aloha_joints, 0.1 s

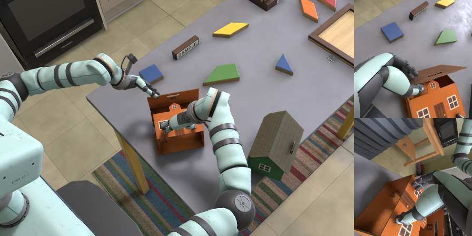R joints 67 23 -60 70 -101 89 58, 453 36 125, 17 23 -96, -76 65 2, 70, tips 12 -2 104, 18 81 106, 4 81 105. L joints 33 53 -33 115 78 -85 158, 483 168 154, 27 -81 -51, -45 -58 68, 20, tips 12 -23 104, 18 -56 106, 4 -57 106. Torso joints 408. Base. Camera 77 -411 1115, 34 41 -85, 69 -72 -7
[0.576, 0.921, -0.567, 2.001, 1.353, -1.478, 2.761, 0.25, 0.012, -0.023, 0.104, 0.018, -0.056, 0.106, 0.004, -0.057, 0.106, 1.171, 0.410, -1.040, 1.221, -1.755, 1.557, 1.017, 0.87, 0.012, -0.002, 0.104, 0.018, 0.081, 0.106, 0.004, 0.081, 0.105, 0.408, 0.000, 0.000, 0.000]

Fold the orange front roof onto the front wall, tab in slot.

[0.578, 0.918, -0.569, 1.999, 1.357, -1.478, 2.760, 0.23, 0.012, -0.023, 0.105, 0.018, -0.056, 0.106, 0.004, -0.054, 0.105, 1.168, 0.405, -1.047, 1.219, -1.766, 1.546, 1.022, 0.84, 0.014, -0.002, 0.104, 0.019, 0.077, 0.106, 0.004, 0.080, 0.105, 0.408, 0.000, 0.000, 0.000]
